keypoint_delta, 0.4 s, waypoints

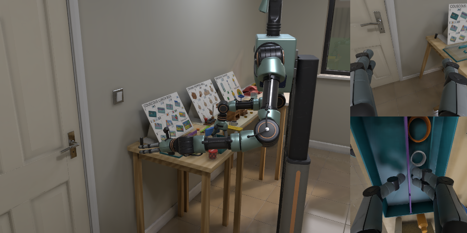R 275 777 1927, -7 100 5, -84 -9 54, 12, tips 0 -15 145, 12 14 146, -12 14 147. L -99 579 1385, -61 32 73, 78 4 63, 126, tips 0 75 145, 12 -74 147, -12 -74 147. Base. Camera 1661, 0 30 95, 100 1 0

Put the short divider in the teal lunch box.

R499471504485501506478494510t500500500i500501500m500500500 L500500500500500501500500501 B500499500
